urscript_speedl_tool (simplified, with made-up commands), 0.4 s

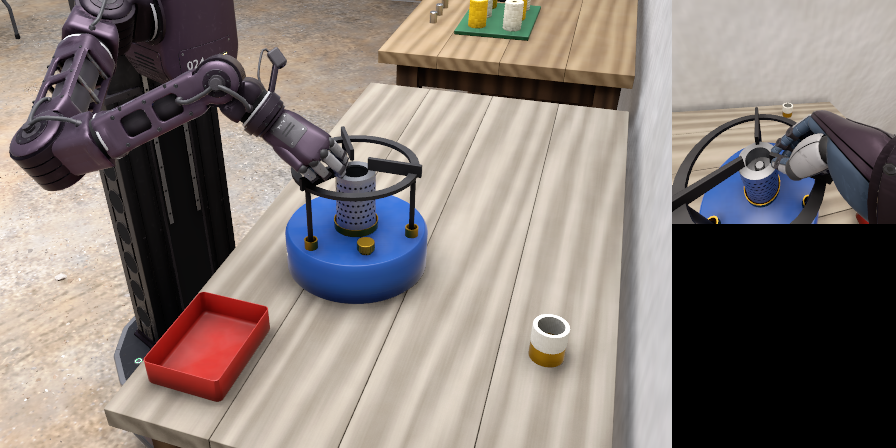R -12 486 882, 46 80 39, 64 0 -77, 0, tips 13 32 104, 21 45 106, 5 45 105, -8 33 53, -17 33 48. Base. Camera 1474, -2 55 83, 100 3 0

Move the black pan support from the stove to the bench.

speedl(in_tool([0.038, 0.001, -0.050, 0.00, 0.00, 0.00]), a=5)
rq_move(255)
set_thumb([0.000, 0.000, 0.000])
set_index([0.000, 0.000, 0.000])
set_middle([0.000, 0.000, 0.000])
set_ring([0.000, 0.000, -0.004])
set_little([-0.001, 0.001, -0.006])
set_base([0.000, 0.000, 0.000])
